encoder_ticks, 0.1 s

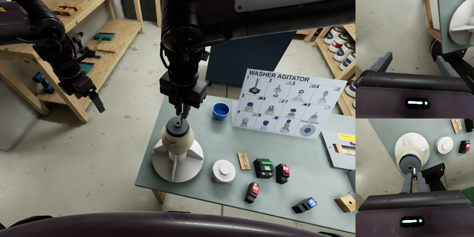R joints 126 11 -111 102 -69 31 -152, 425 6 1081, 0 0 -100, -46 -89 0, 12. L joints 129 50 -139 96 -71 22 100, 502 339 1022, 0 0 -100, -50 -87 0, 110. Torso joints 763. Base. Camera 128 5 1464, 58 3 -81, 5 -100 0
3477,2171,788,3213,1260,2403,319,12,3519,2619,472,3144,1244,2296,3180,110,763,0,0,2048

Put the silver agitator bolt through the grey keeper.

3461,2145,783,3188,1268,2395,320,0,3519,2619,472,3144,1244,2296,3181,110,763,0,0,2048
